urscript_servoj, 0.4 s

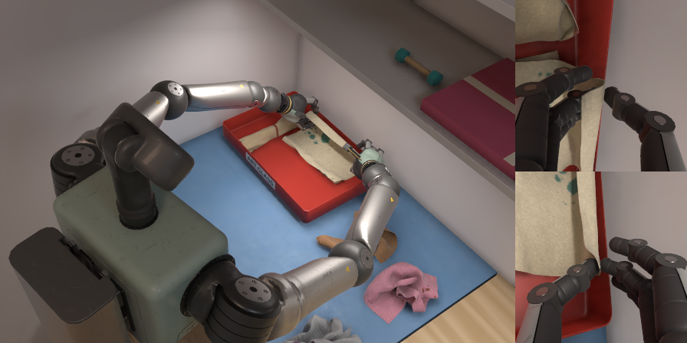R joints 60 7 -51 38 -32 -5 77, 846 25 94, 63 60 -50, 71 -17 69, 0, tips 0 -11 145, 23 18 147, 0 6 146, -23 18 147. L joints 83 23 -117 42 -15 1 -70, 898 258 88, 76 -16 -63, 61 -13 78, 0, tips 0 11 145, 23 -18 146, 0 -6 144, -23 -18 146. Torso joints 732. Base. Camera -284 -606 1349, 50 47 -73, 69 -73 1
servoj([1.0490, 0.1187, -0.8816, 0.6694, -0.5567, -0.0870, 1.3499]) # right
rq_move(255) # right
set_thumb([0.000, -0.011, 0.145]) # right
set_index([0.023, 0.018, 0.147]) # right
set_middle([0.000, 0.006, 0.146]) # right
set_ring([-0.023, 0.018, 0.147]) # right
servoj([1.4467, 0.4071, -2.0366, 0.7290, -0.2553, 0.0201, -1.2197]) # left
rq_move(255) # left
set_thumb([0.000, 0.011, 0.145]) # left
set_index([0.023, -0.018, 0.146]) # left
set_middle([0.000, -0.006, 0.144]) # left
set_ring([-0.023, -0.018, 0.146]) # left
set_torso([0.732])
set_base([0.000, 0.000, 0.0000])

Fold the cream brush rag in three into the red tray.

servoj([1.0317, 0.1258, -0.8701, 0.7044, -0.5750, -0.1259, 1.3805]) # right
set_thumb([0.000, -0.008, 0.145]) # right
set_index([0.023, 0.017, 0.147]) # right
set_middle([0.000, 0.001, 0.144]) # right
servoj([1.4553, 0.4167, -2.0410, 0.7495, -0.2863, 0.0241, -1.2169]) # left
set_thumb([0.000, 0.008, 0.144]) # left
set_middle([0.000, 0.001, 0.141]) # left
set_base([0.000, 0.000, 0.0001])
